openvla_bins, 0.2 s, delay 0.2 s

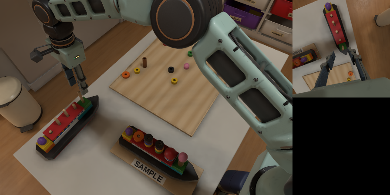R -238 -45 734, -4 62 79, -77 -52 37, 52. Base. Camera 767, -2 -55 -83

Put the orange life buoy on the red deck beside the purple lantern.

146 114 150 132 132 129 96 128 128 128
